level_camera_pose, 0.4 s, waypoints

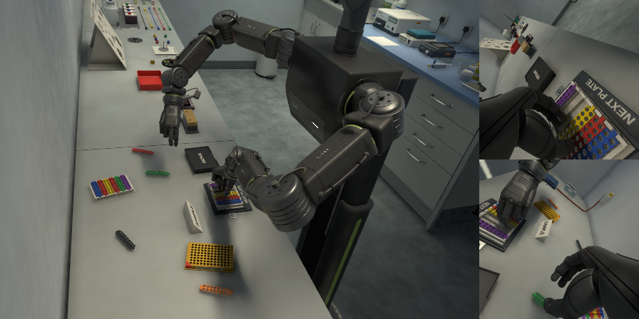R -135 683 1073, 0 100 0, 3 0 -100, 23, tips 13 22 104, 20 57 106, 5 57 105, -8 34 56, -18 33 50. L 43 771 942, -12 99 -10, 32 -5 -95, 23, tips 12 -22 104, 20 -57 106, 6 -57 106, -8 -34 56, -18 -33 49. Base. Camera 810, 7 56 82, 99 -12 0
R466671518500600500503500400023t500500500i500500500m500500500r500500500l500500500 L511693485488599490532495405023t500500500i500500500m500500500r500500500l500500500 B500500500

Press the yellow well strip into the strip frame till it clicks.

Rt500502500r500500499l500500499 L514692482503599488530488405023 B501500500
